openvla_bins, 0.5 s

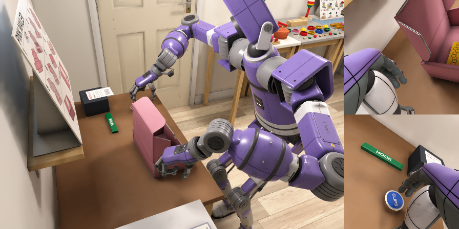R -135 -74 1256, -9 82 57, -96 9 -28, 71, tips 15 3 124, 24 89 126, 6 90 126, -10 40 66. L 7 180 814, -6 80 60, 97 19 -15, 42, tips 15 -18 124, 23 -75 125, 6 -75 125, -10 -41 66. Base. Camera 1538, 2 -81 -59

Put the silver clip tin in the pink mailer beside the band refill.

102 158 140 128 130 129 190 128 128 128 128 128 128 128 128 128 128 128 128 128 128 128 128 128 128 110 128 128 128 128 128 128 128 128 128 128 128 128 128 128 128
